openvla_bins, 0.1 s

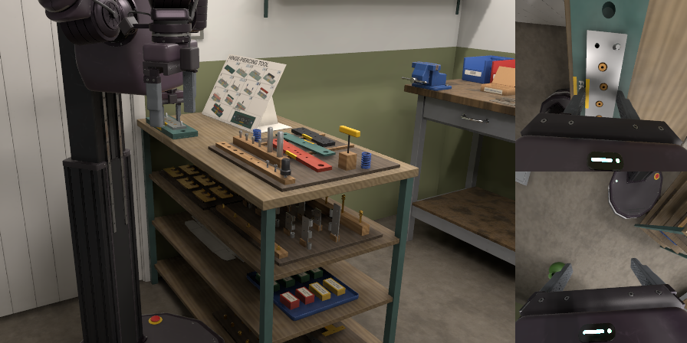R -147 -104 919, -1 94 33, 34 -30 89, 110. L -355 -208 2132, -1 94 33, 87 -16 48, 56. Base. Camera 1361, 1 -95 -33

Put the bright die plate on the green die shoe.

128 128 128 128 128 128 255 128 128 128 128 128 128 167 128 128 128
